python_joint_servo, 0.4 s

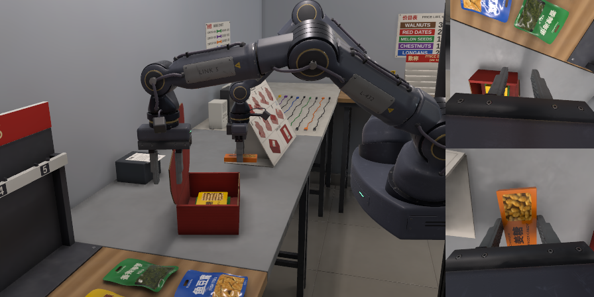R joints 9 41 -6 92 -23 44 6, 501 -307 73, 0 0 -100, 5 100 0, 58. L joints 0 56 6 46 -25 80 -81, 648 218 192, 0 0 -100, 100 2 0, 40. Torso joints 563. Base. Camera 455 1141 545, 7 -95 -29, -100 -7 -2
right.servo_j([0.150, 0.721, -0.100, 1.613, -0.400, 0.769, 0.109])
right.gripper.move(0.058)
left.servo_j([-0.006, 0.982, 0.099, 0.805, -0.438, 1.399, -1.405])
left.gripper.move(0.040)
torso.move(0.563)
base.move(0.000, 0.000, 0.000)

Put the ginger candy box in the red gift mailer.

right.servo_j([0.020, 0.695, 0.062, 1.635, -0.513, 0.889, -0.150])
right.gripper.move(0.056)
left.servo_j([-0.006, 0.983, 0.099, 0.803, -0.438, 1.401, -1.406])
